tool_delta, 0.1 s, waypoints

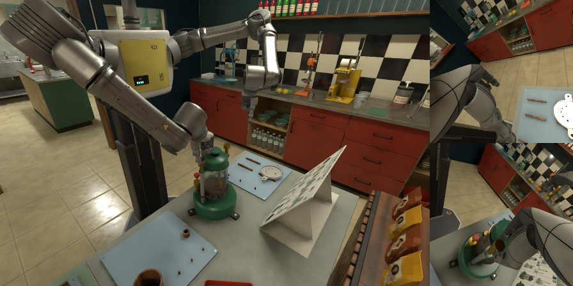R -51 414 627, 1 100 0, 29 -1 96, 11, tips 15 31 134, 16 69 135, 7 47 75, -11 44 67. L 168 357 920, 0 100 0, -3 0 -100, 73, tips 9 10 133, 16 -112 134, 7 -47 80, -11 -43 71. Base. Camera 700, 0 48 88, 100 0 0

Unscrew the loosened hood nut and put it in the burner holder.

R500502500500500455489t502522494i504477492m500500498r500500497 L500500500500501500500t499500500i500501500m500499500r500500500 B501499500
